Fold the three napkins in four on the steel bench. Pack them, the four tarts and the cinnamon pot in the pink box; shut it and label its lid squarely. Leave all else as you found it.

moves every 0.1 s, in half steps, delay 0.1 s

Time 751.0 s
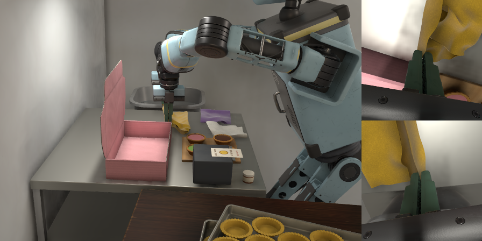C521 R484631657500600498400500492002e533565717 L487631604500600502600500508002e519543539

R503454507500504500500 L494454507500504500500
R503456507500504500500 L495456505500504500500
R501454506500504500500 L495454505500504500500
R499454506500504500500 L493454505500504502500e507476508
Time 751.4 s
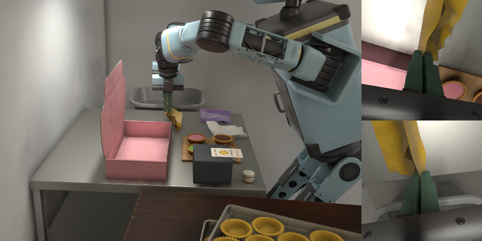C521 R484622658500600498400500495002e533561718 L486622605500600502600500505002e520540539

R499452506500504502500 L492452507500504502500e509474506
R499452506502504502500 L490452506500504502500e509476506
R497452505502504502500 L491452504500504502500
R493450503500504502500e504470499 L489452504500504502500
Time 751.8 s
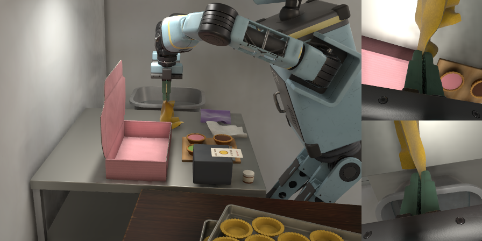C521 R484612660499600499400499498002e535557719 L485612606499600502600501502002e521535539

R495454505500504502500 L487454503500504502500
R495458503500504502500 L487458505500504502500
R493460503 L487460503499502504500
R492462500500502502500 L487460501499502504500
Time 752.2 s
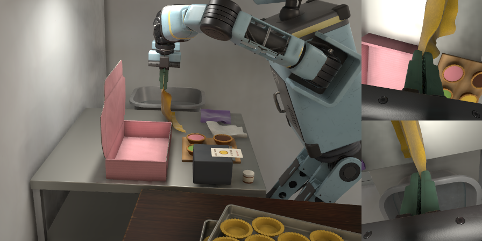C521 R482601661497600498400497501002e535551718 L482601607497600502600503499002e523531541

R492464500501504504500 L485462501502504502500
R490464500 L484466500502504502500
R488466499500502502500 L484466500e506486510
R488470499500502502500 L484470500499502504500
